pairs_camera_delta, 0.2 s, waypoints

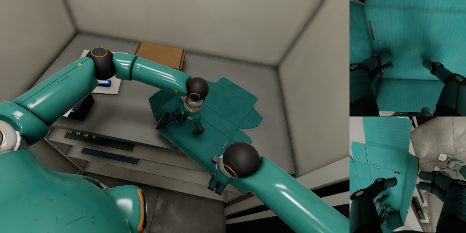R 149 178 587, 6 38 92, -48 82 -31, 40, tips 0 -29 130, 12 28 130, -12 28 130. L 50 44 750, -8 55 83, 75 59 -31, 60, tips 0 39 138, 12 -38 139, -12 -38 138. Base. Camera 667, 7 -55 -83

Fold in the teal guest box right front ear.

R: position x=-3 y=+20 z=-14 rotation rx=+1.0 ry=+6.2 rz=+10.4 grip=-1 thumb thumb_x=+0 thumb_y=+0 thumb_z=+0 index index_x=+0 index_y=+0 index_z=+0 middle middle_x=+0 middle_y=-1 middle_z=+0 | L: position x=+0 y=+0 z=+0 grip=-1 thumb thumb_x=+0 thumb_y=+0 thumb_z=+0 index index_x=+0 index_y=+0 index_z=+0 middle middle_x=+0 middle_y=+0 middle_z=+0 | base forward=+0 left=+0 turn_left=+0.0
